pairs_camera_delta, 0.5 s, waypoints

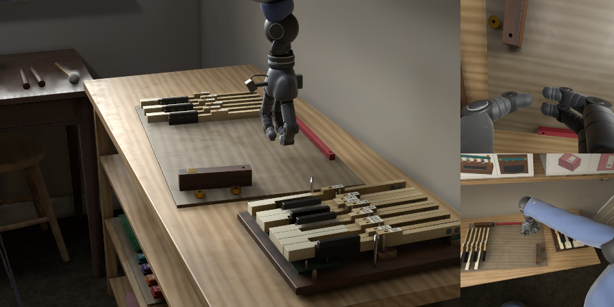R 118 -30 1782, 2 93 36, -28 -34 90, 15, tips 0 -20 159, 15 18 160, -15 17 160. Base. Camera 714, -1 -93 -37

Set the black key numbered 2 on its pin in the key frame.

position x=-67 y=-53 z=+157 rotation rx=+0.5 ry=+1.1 rz=+1.1 grip=+1 thumb thumb_x=+0 thumb_y=+0 thumb_z=+0 index index_x=+0 index_y=+0 index_z=+0 middle middle_x=+0 middle_y=+0 middle_z=+0 | base forward=+0 left=+0 turn_left=+0.0
